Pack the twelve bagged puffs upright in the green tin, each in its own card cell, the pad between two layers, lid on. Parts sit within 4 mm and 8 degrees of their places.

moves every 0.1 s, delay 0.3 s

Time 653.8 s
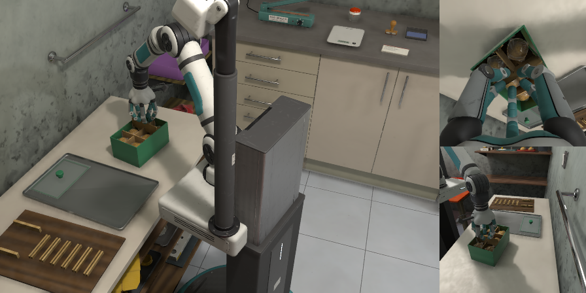C538 R423772642500600499448499414027t500479647i522494647m513517647r487517647l479494647e472653573

R505502507
R504505504
R502507501
R501509500r500501500
R501511499
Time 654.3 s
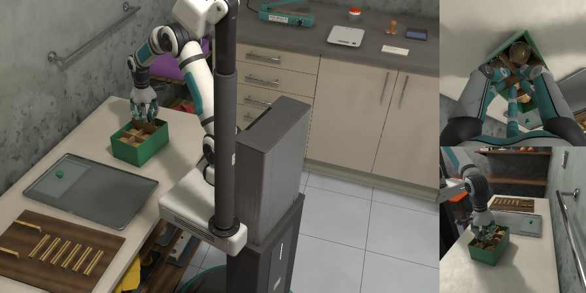C538 R425773644500600500448500414026t500479647i520494647m512517647r488516647l479493646e472653574

R501513499r500503501
R501513499m500503501
R502513499r500504502
R502512499m501504502
R502512499r500505502
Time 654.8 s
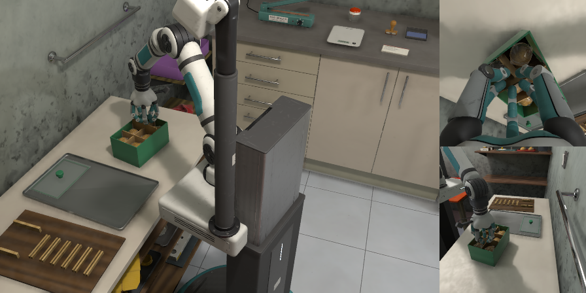C538 R424777644500600500448500415024t500479647i520494647m512515645r488515645l479493646e471655575

R501510499r499505503
Rm500504503
R502504498
R502502498
R501502498m501503502r499504502
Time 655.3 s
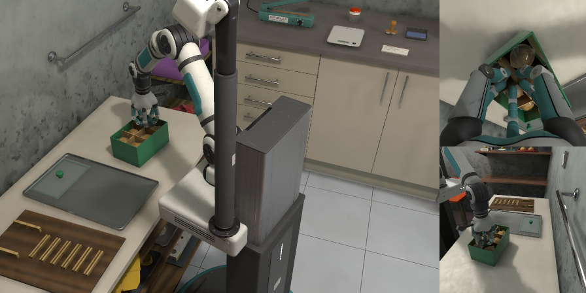C538 R424780644500600500448500415026t500479646i520494647m512517646r488517646l479493646e470656577

R501502498
hold
Rm502503501r498503501
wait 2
R501497499t500497500i503499500m504505501r496505501l498499500
R501492498m505506501
R500489498m503503500r498503500
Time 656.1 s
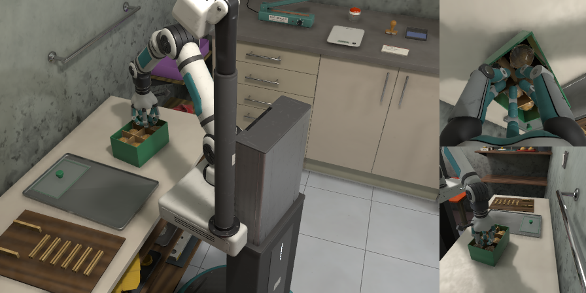C538 R425779644500600500448500415026t500479646i520494647m512517647r488518647l479493646e470656576

R498489497500502500500m500499499r500499499
R495489495500507500500r501498499
R491488492500512500500
R488486490500515500500m499498500r501498500
R486485488500516500500
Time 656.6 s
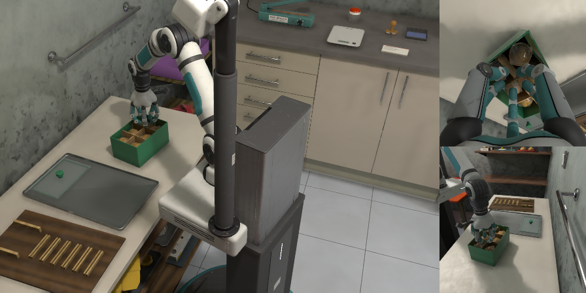C538 R424776644500600500447500415036t500476646i523493647m515522647r485522647l477492646e471655575

R485485488500517500500
R485486488500517500500
R486486489500516500500
R488487491500514500500
R492490493500511500500
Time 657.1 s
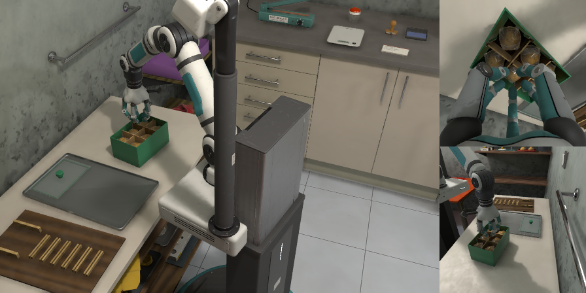C538 R416768638500600500424500435032t500476646i523493647m514519647r486519647l477492647e470651569

R496494496500507501500
R498497498
R500499499
hold
hold
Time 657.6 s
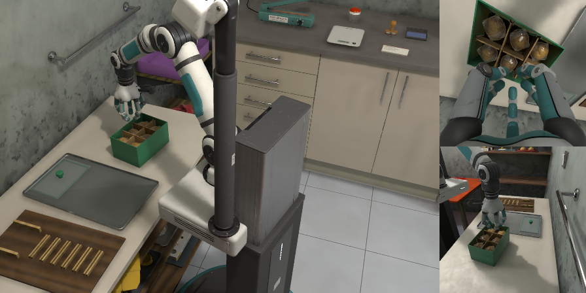C538 R411764634500600500413500451032t500476646i523493647m514519647r486519647l477492647e469650567

hold
R503500499500502500500t500503500i496501500m498497500r502497500l503501500
R505501499500504500500t500507500i495502500m497496500r503496500l505502500
R509503498501508501500t500505500i495502500m497496500r503496500
R512506497502512501500t500505500i495502500m497495500r503495500l505502500
R515507496502515501500t500504500i495501500m497496500r503495500l505502500
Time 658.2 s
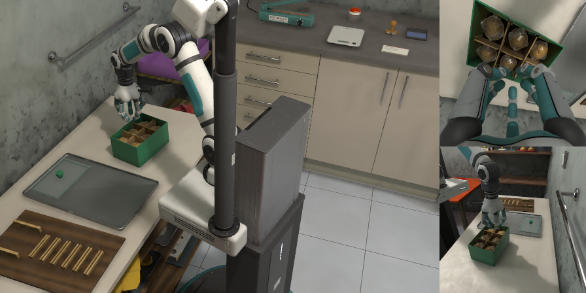C538 R412764634500600500411500454027t500479647i520493647m513517647r487517647l479493647e469650567

R517508495502516501500t500502500i497501499m498497499r502497499l503501499
R517508496502516502500t500505498i492502496m495494496r505494496l507502496
R517508496502516502500t500501499i498500499m499499499r501499499l501500499
R517508496502516502500t500503498i496501498m497496498r503496498l504501498
R516508496502516502500t500505497i493503496m495494496r505494496l507502496
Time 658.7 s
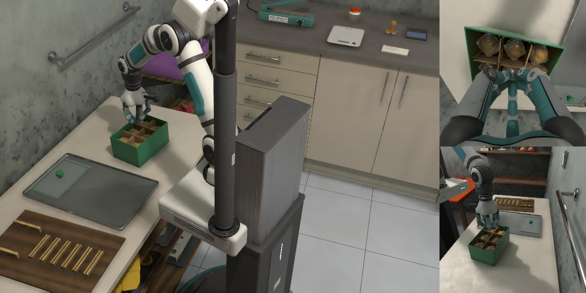C538 R419768632498600504402499479013t500485646i514496646m508511646r492511646l486496645e473647565

R513508496502515502500t500507496i490503494m494491494r506491494l510503495
R510508497502513502500t500503499i495502497m497496497r503496497l505502498
R506507498501509502500t500499501i500500501m500500501r501500500l500500501
R503505499501506501500m500500501
Ri499501500m499499500r501499500l500501500
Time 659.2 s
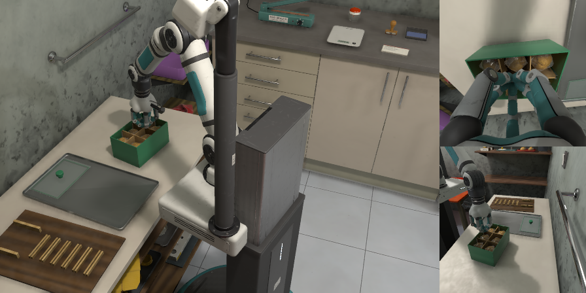C538 R426773630496600508400496505005t500489644i509496644m506508644r494508644l490496644e476645563

Rt500499501i503500501m501502501r498502502l497500502
hold
Rr499502501l498500501
R501500500
R500502500501500500500
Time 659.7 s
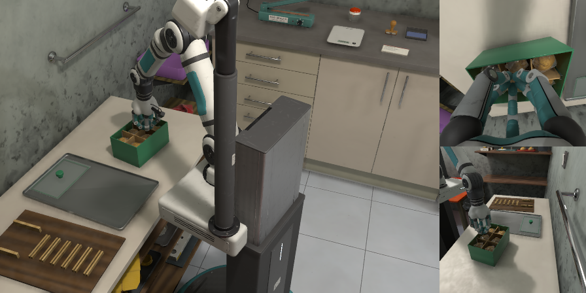C538 R427774630496599510401494512011t500486646i513496646m508511646r492511646l487496646e476645563

R500504500503500498500
R499507500507500496500
R499509500509501495500
R499508499508500496500
R499505500505500497500
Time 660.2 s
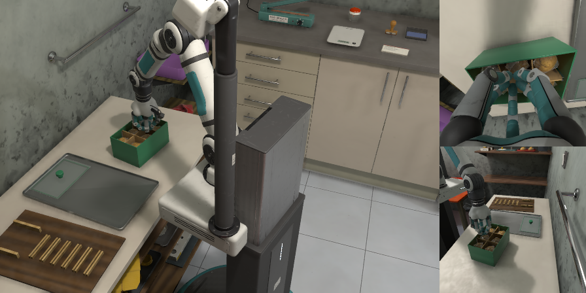C538 R426776631499599515401497512012t500486646i514496646m508511646r492511647l486496646e474645563

R500502500503500499500
hold
hold
hold
R500500500501500499500
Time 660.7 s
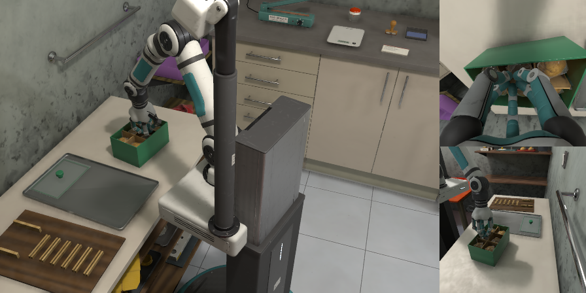C538 R426779631503597523401500512012t500486646i514496646m508511646r492511647l486496646e472646562

R500501500503500498500
R500503500504501498500
R500504500504501498500
R501504500503500498500
R501503500
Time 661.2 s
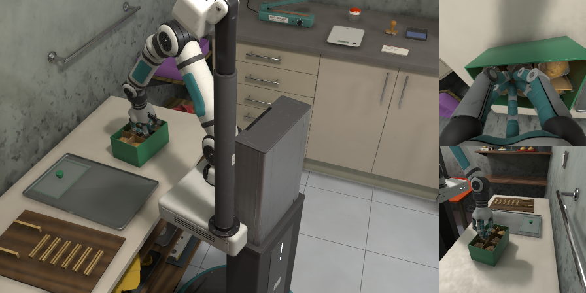C538 R426780631505596527401502513012t500486646i514496646m508511646r492511647l486496646e471647562

hold
hold
R500500501i500499501
R499500501
R499498501
R500496500i501500501
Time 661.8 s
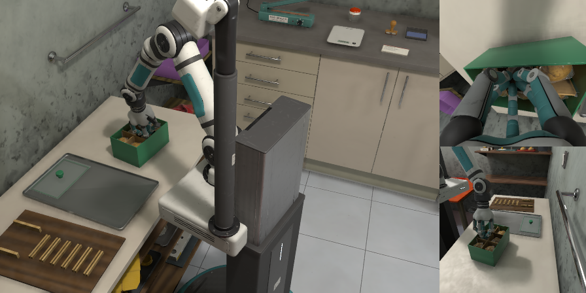C538 R426781631507595529401504513012t500486646i513496646m508511646r492511647l486496646e469648562

R501495500
R501496500
R501497500
hold
hold
